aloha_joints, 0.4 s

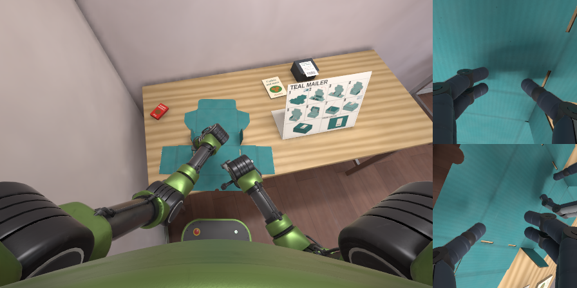R joints -30 -16 105 -5 -96 -6, 381 -61 864, 47 27 -84, 66 52 54, 50, tips 0 -34 146, 12 33 147, -12 33 146. L joints -30 14 63 -35 -92 -52, 511 56 815, 16 -5 -99, -3 100 -5, 42, tips 0 30 146, 12 -29 147, -12 -29 147. Torso joints 762. Base. Head 0 64. Camera 94 -1 1747, 44 0 -90, 0 -100 0
[-0.517, 0.250, 1.102, -0.619, -1.599, -0.902, 0.33, 0.000, 0.030, 0.146, 0.012, -0.029, 0.147, -0.012, -0.029, 0.147, -0.517, -0.275, 1.830, -0.085, -1.669, -0.112, 0.39, 0.000, -0.034, 0.146, 0.012, 0.033, 0.147, -0.012, 0.033, 0.146, 0.762, 0.000, 0.000, 0.000, -0.001, 1.117]

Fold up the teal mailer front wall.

[-0.517, 0.293, 0.944, -0.617, -1.505, -0.837, 0.36, 0.000, 0.032, 0.146, 0.012, -0.031, 0.147, -0.012, -0.031, 0.147, -0.735, -0.380, 1.772, 0.011, -1.447, 0.346, 0.40, 0.000, -0.035, 0.145, 0.012, 0.033, 0.147, -0.012, 0.033, 0.146, 0.762, 0.000, 0.000, 0.000, -0.001, 1.117]
